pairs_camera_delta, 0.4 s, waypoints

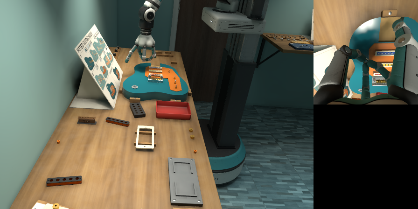R -70 -245 1479, -8 87 49, 57 44 -69, 10, tips 0 -13 133, 93 -30 143, 7 10 132, -8 11 133, -94 -31 143. Base. Camera 600, 7 -87 -49

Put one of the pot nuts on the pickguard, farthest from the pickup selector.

position x=+96 y=+73 z=-117 rotation rx=-0.7 ry=+3.5 rz=+1.4 grip=-10 thumb thumb_x=+0 thumb_y=+4 thumb_z=-3 index index_x=+0 index_y=+0 index_z=+0 middle middle_x=-2 middle_y=-1 middle_z=-2 ring ring_x=+3 ring_y=-4 ring_z=-3 little little_x=+0 little_y=+0 little_z=+0 | base forward=+0 left=+0 turn_left=+0.0
